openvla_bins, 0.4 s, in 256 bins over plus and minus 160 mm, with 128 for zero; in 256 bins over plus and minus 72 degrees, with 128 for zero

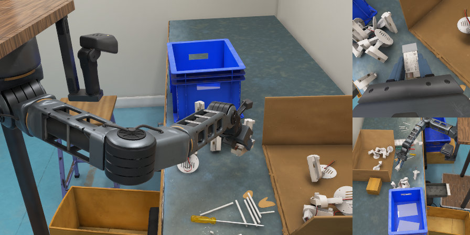R 213 82 1266, 40 40 83, 81 28 -52, 35. Camera 881, -5 -88 -48

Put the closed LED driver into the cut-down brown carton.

187 122 121 126 175 149 79
